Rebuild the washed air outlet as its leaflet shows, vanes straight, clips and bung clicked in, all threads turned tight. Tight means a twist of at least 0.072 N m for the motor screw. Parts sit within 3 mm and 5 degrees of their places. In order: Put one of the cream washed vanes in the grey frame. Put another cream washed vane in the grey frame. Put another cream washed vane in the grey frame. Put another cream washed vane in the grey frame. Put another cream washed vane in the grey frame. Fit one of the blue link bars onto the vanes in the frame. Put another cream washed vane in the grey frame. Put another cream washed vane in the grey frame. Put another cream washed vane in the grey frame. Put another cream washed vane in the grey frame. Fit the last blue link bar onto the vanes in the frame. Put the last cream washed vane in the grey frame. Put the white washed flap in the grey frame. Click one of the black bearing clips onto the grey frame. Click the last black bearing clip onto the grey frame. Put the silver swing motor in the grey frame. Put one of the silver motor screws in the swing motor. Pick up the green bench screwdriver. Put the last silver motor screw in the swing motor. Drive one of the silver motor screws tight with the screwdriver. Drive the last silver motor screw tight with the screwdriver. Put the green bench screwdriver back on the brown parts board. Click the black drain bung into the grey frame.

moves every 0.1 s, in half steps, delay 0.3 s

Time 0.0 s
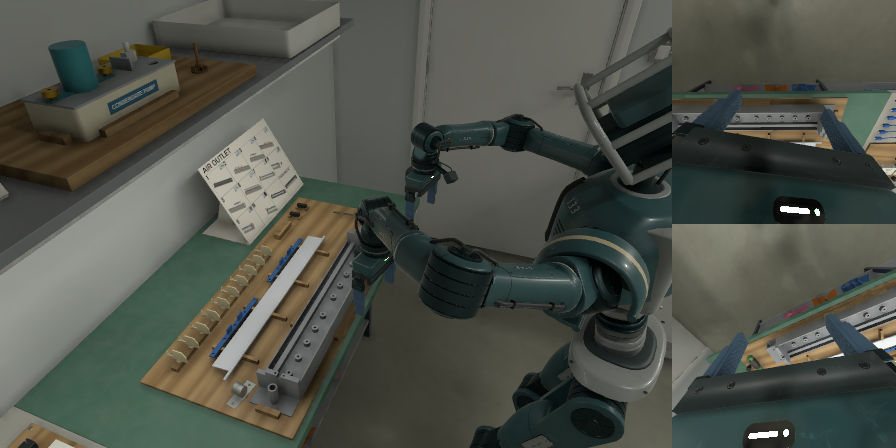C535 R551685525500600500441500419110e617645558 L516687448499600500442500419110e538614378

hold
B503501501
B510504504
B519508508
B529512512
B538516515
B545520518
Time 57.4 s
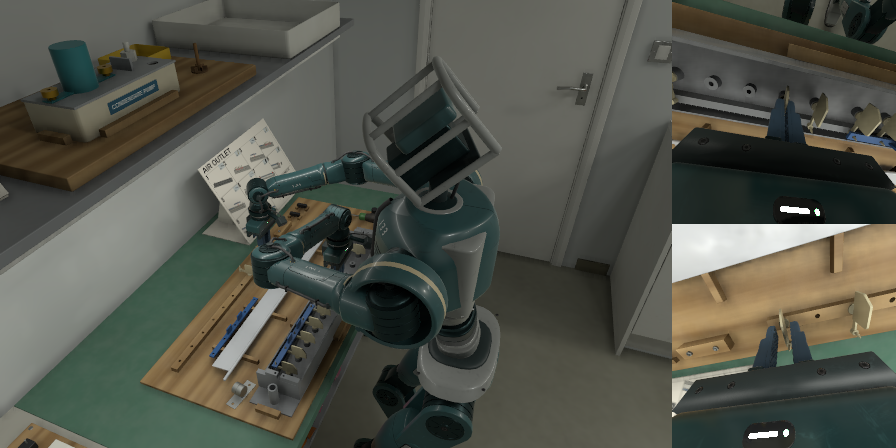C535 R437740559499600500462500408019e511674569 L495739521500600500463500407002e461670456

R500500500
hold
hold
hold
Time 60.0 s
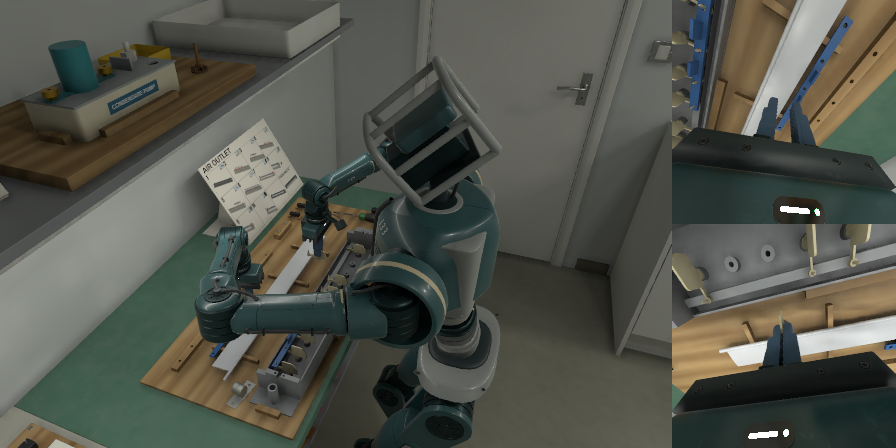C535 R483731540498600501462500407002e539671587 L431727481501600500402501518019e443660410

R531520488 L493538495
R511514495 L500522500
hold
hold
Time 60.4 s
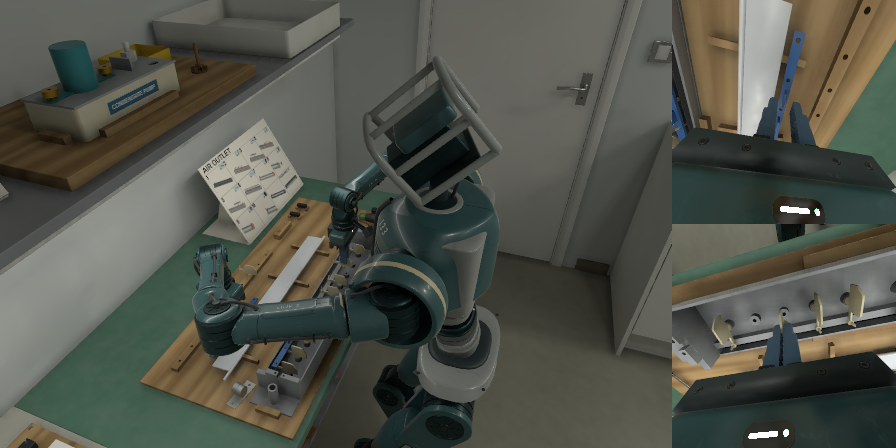C535 R500733534500600500462500407002e549672590 L422736476501600500407501538019e444664406

hold
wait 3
R498504499
R498506499
R498508499
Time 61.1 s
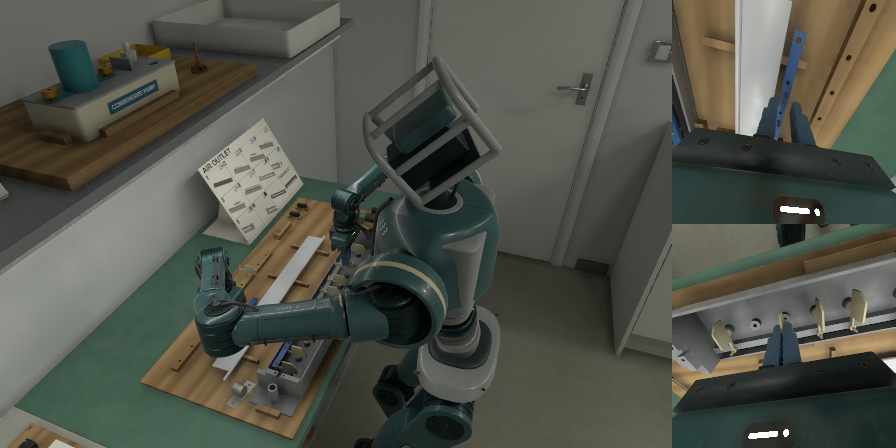C535 R501735533500600500462500407002e549672590 L422737476500600499407500538019e444665406

R498510499
R498510499
R500510500
R500510500
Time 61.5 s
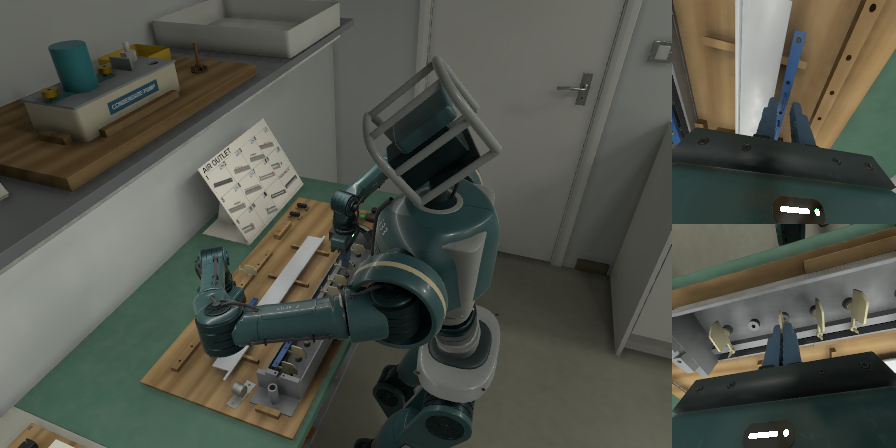C535 R500736533500600500462500407002e549673589 L422737476500600499407500537019e444665406

R500512500
R499510502
R499508502
R498508499
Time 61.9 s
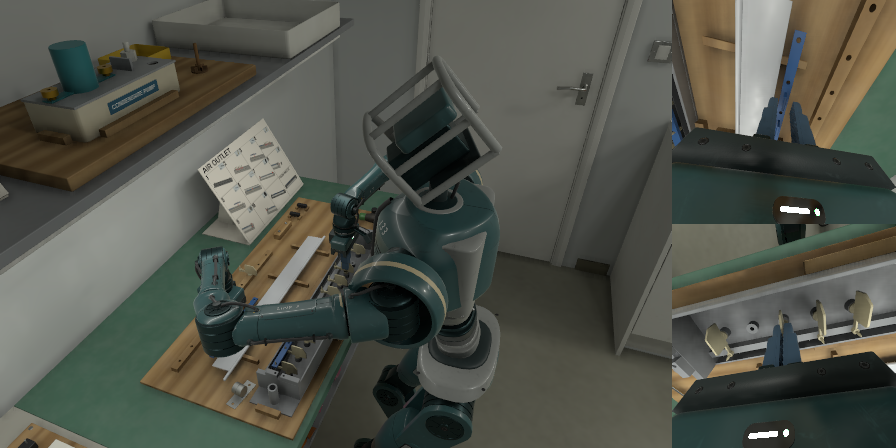C535 R500738533500600500462500407002e549674589 L422737476500600500407500537019e444665406

hold
R498502499500500500514
hold
R500502500
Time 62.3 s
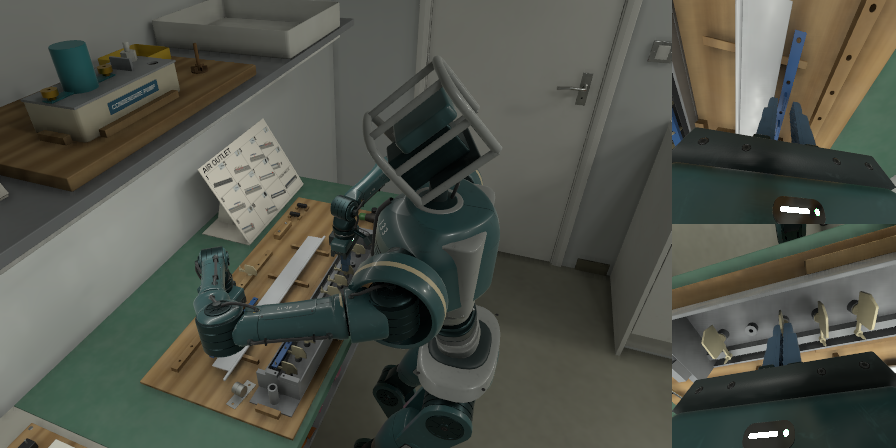C535 R500740533500600501462501408002e549675589 L422737476500600500407500537019e444665406

hold
hold
hold
R500474500
R494450501
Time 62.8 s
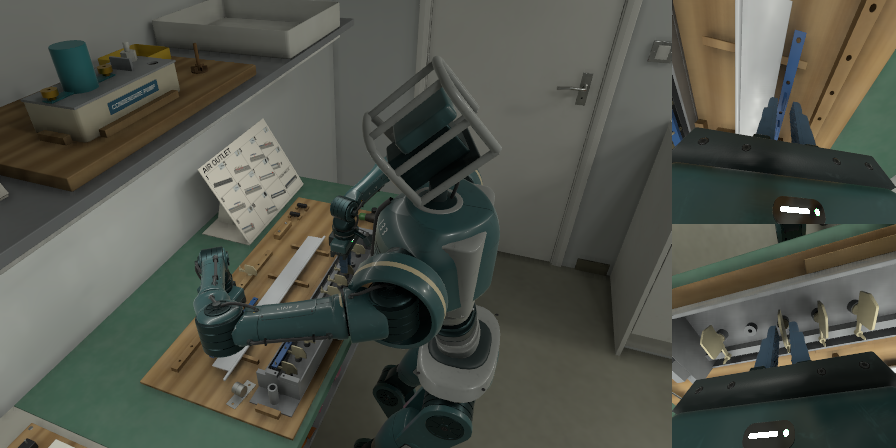C535 R500740533500600501462501407016e548675589 L422737476500600499407500537019e444665406

R467440501
R434448502500498500503e448478490
R403468502e426488479
R384490503e418500471
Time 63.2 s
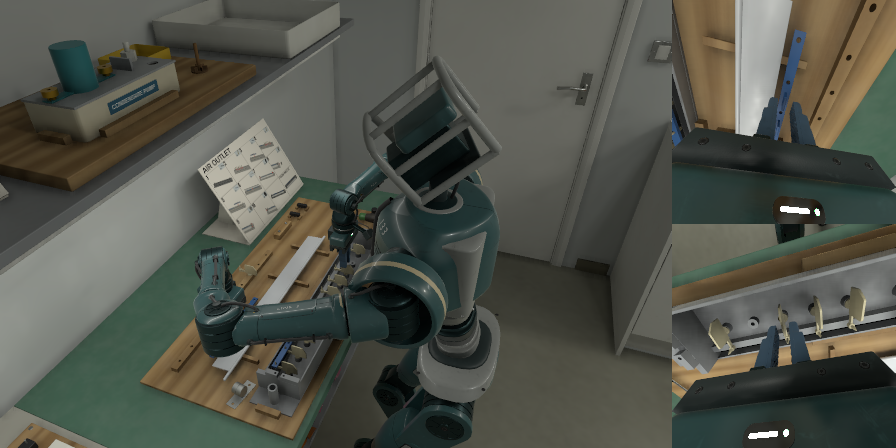C535 R499733533500600500462500407016e548673589 L422737476500600500407500538019e444665406

R376500505e415502464
R373500505
R374500504
R373502502
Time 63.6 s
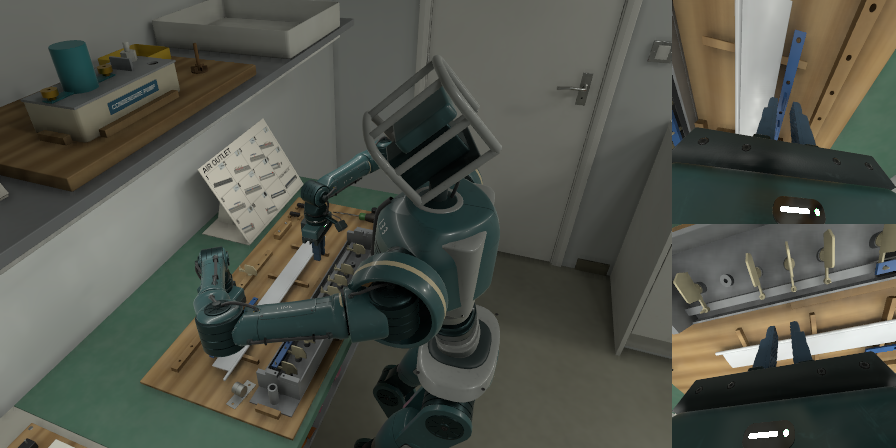C535 R477727534500600500463500407019e535670586 L422738476500600499407500538019e444665406

R372502504
R376504505
R389512504
R409522504
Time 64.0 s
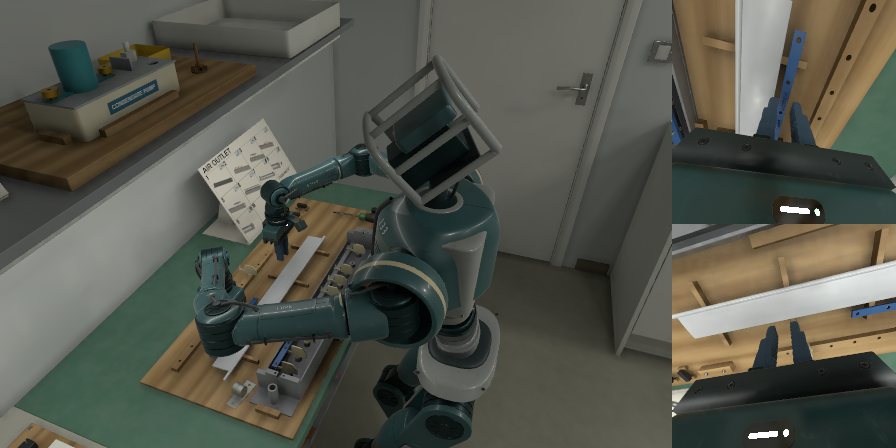C535 R450727534501600500463500407019e516670575 L422737476500600499407500537019e444665407

R444530502
R476534503
R493524503
R499508502500500503500
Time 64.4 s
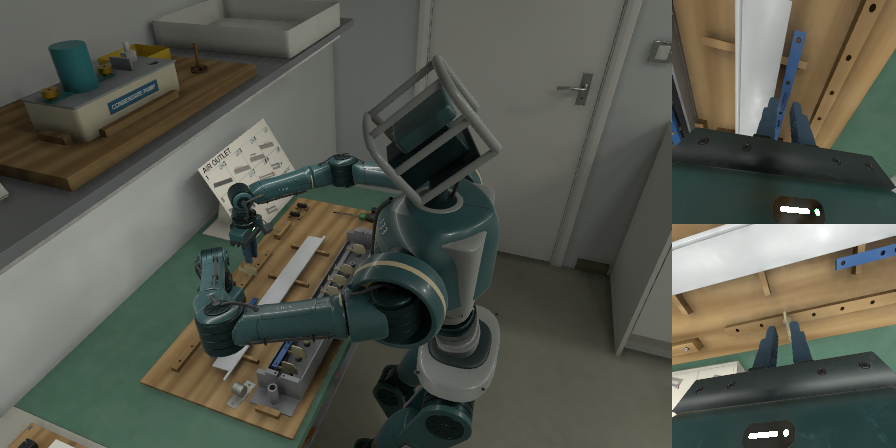C535 R429730535501600500463500407019e501670559 L422737476500600499407500537019e444665406

hold
hold
hold
R499512502502500501500 L500508500502498501500
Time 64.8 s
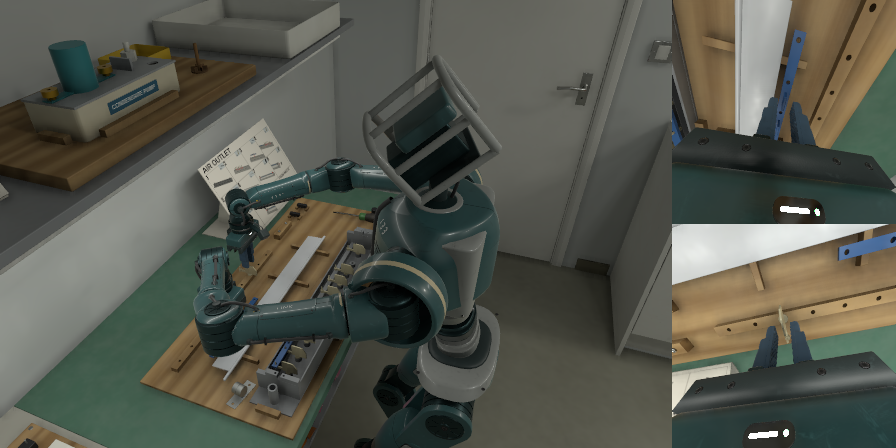C535 R427734535500600500463500407019e499672555 L422737476500600500407500538019e444665406

R498522503500502503500 L499518502
R499526502 L500520500
R499522502 L500518500
R500516500 L500514500
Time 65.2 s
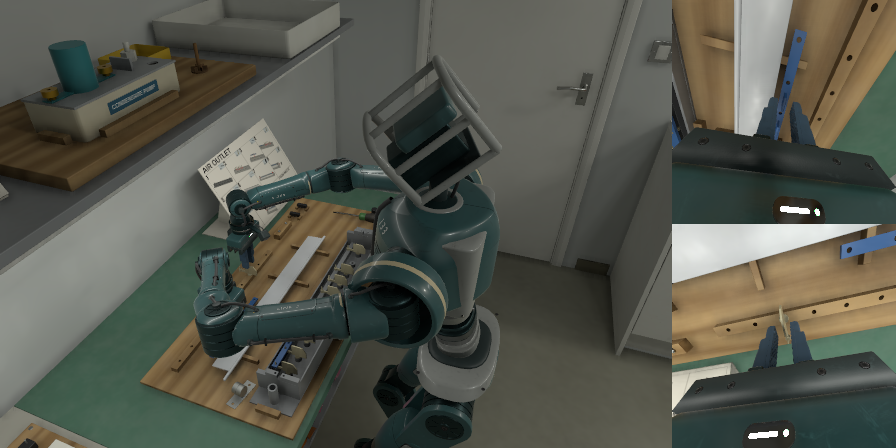C535 R427735535499600501463500407019e499672556 L422739476500600500407500537019e444665406

R500512500 L500510500
hold
hold
R500500500500500500481 L500500500500500500481
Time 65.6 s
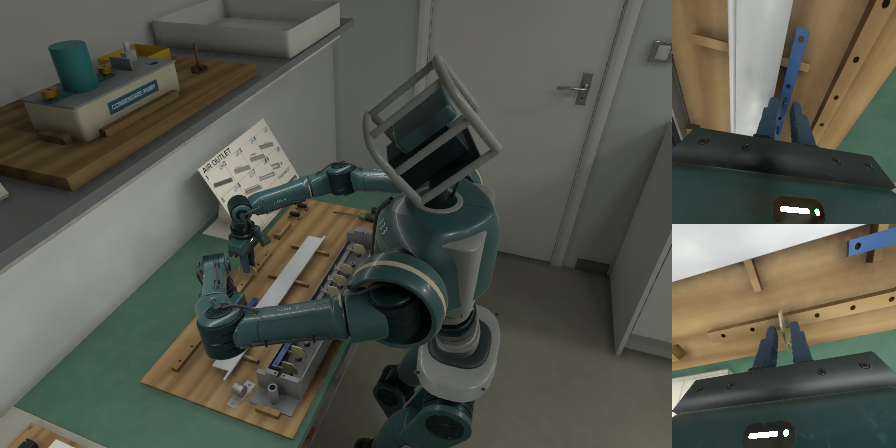C535 R427740535498600500462500408019e500674555 L422742476500600500407500537019e444667407

hold
hold
hold
hold
